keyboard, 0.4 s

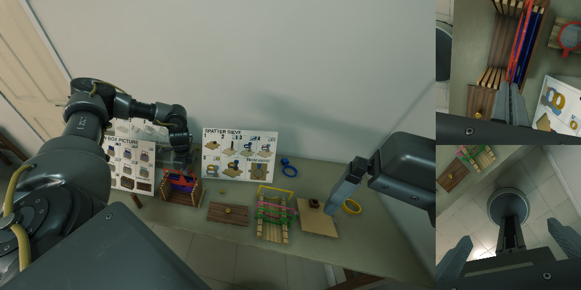R 210 211 83, 0 100 0, 81 0 -58, 110. L -148 578 491, -1 100 0, 21 0 98, 1. Base. Head 36 40. Camera 779, 0 64 76, 100 0 0

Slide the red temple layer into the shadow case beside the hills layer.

L> f57 x1
